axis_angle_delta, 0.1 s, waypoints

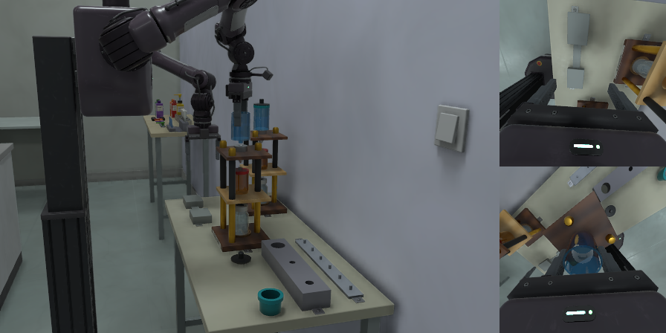R 413 56 397, 0 -1 -100, -49 -87 0, 60. L 341 346 222, 0 0 -100, 100 1 0, 101. Base. Camera 56 -1367 602, 26 94 -23, 97 -26 1

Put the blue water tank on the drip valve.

right position: 0.0 0.0 -0.5; rotation: 0.94 -0.13 -0.31 0.3; gripper: 5.2
left position: 0.0 0.0 0.0; rotation: -0.01 0.25 0.97 0.8
base: 0.0 0.0 0.0
